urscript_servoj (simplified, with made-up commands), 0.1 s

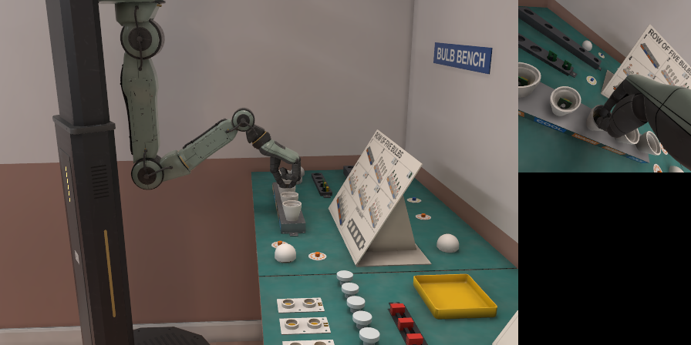R joints 27 -7 131 -6 -84 8, 457 -199 82, 4 -3 -100, 80 -60 5, 0, tips 20 46 147, 22 67 148, 8 52 87, -13 48 77. Torso joints 640. Base. Camera -460 -1529 593, 50 82 -28, 85 -53 -2
servoj([0.4784, -0.1273, 2.2890, -0.1077, -1.4706, 0.1350])
rq_move(255)
set_thumb([0.020, 0.046, 0.147])
set_index([0.022, 0.067, 0.148])
set_middle([0.008, 0.052, 0.087])
set_ring([-0.013, 0.048, 0.077])
set_torso([0.640])
set_base([0.000, 0.000, 0.0000])

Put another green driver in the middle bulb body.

servoj([0.4780, -0.1248, 2.2919, -0.1082, -1.4767, 0.1346])
rq_move(254)
set_thumb([0.020, 0.043, 0.148])
set_index([0.021, 0.071, 0.149])
set_middle([0.008, 0.053, 0.086])
set_ring([-0.013, 0.049, 0.076])
set_base([0.000, 0.000, -0.0001])
